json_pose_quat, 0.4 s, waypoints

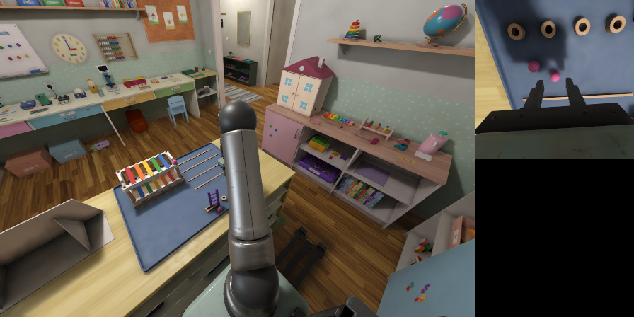R 492 -293 62, 0 0 -100, -1 100 0, 40. Base. Camera -6 94 733, 55 -50 -67, -67 -74 0
{"arm": {"position": [0.492, -0.293, 0.062], "rotation": [0.002, -0.004, 1.000, -0.001], "gripper": 0.040}, "base": [0.000, 0.000, 0.000]}

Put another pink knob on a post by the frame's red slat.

{"arm": {"position": [0.492, -0.293, 0.021], "rotation": [-0.002, 0.001, 1.000, 0.001]}}
